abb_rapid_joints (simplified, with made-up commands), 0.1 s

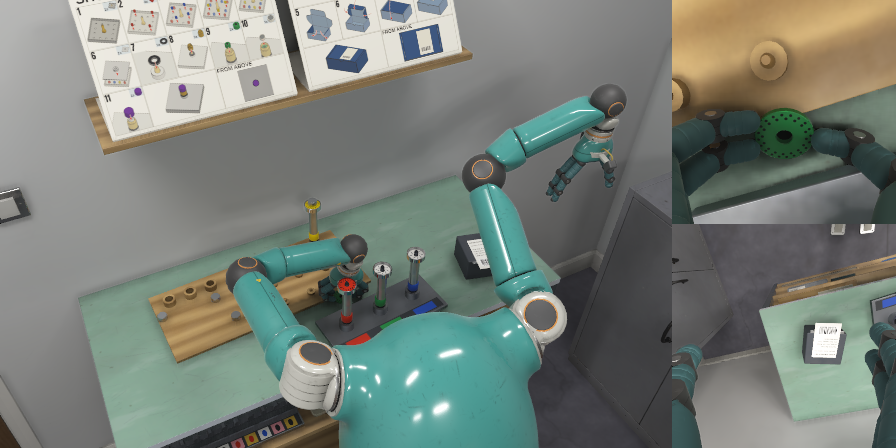R joints 133 23 79 88 61 115 -4, 341 -490 405, 0 0 -100, 0 100 0, 126, tips 0 -75 146, 12 74 147, -12 74 147. L joints 95 38 -83 95 -109 81 -19, 508 51 5, 21 8 -97, -15 -98 -12, 35, tips 0 28 129, 12 -24 130, -12 -24 131. Torso joints 451. Base. Camera -671 374 1376, 72 -19 -67, -26 -96 -1
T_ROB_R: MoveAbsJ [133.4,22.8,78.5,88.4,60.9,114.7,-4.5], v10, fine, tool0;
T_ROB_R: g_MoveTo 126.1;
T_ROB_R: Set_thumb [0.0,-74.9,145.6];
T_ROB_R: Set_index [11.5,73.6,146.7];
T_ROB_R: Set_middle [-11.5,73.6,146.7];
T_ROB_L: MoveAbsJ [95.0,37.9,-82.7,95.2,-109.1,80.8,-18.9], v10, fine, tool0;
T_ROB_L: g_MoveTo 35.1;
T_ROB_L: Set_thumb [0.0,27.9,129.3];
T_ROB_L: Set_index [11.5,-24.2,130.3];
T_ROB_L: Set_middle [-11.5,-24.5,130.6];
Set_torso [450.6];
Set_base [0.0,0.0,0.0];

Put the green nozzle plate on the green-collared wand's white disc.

T_ROB_L: MoveAbsJ [95.2,38.0,-82.5,95.4,-108.8,80.9,-18.9], v10, fine, tool0;
T_ROB_L: g_MoveTo 20.1;
T_ROB_L: Set_thumb [0.0,24.6,128.5];
T_ROB_L: Set_index [11.5,-22.7,129.8];
T_ROB_L: Set_middle [-11.5,-21.5,129.8];
